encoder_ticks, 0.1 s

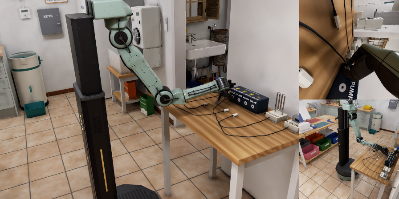R joints 16 25 78 53 -73 -127, 771 -18 47, 78 3 -63, -2 100 2, 5, tips 20 40 148, 21 74 150, 8 54 76, -13 51 67. Torso joints 663. Base. Camera -312 -1353 753, 34 86 -39, 92 -39 -5
2226,2334,2932,2655,1222,601,5,20,40,148,21,74,150,8,54,76,-13,51,67,663,0,0,2048

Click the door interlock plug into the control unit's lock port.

2226,2333,2932,2654,1221,601,8,20,36,147,21,76,150,8,54,77,-13,51,68,663,0,0,2048
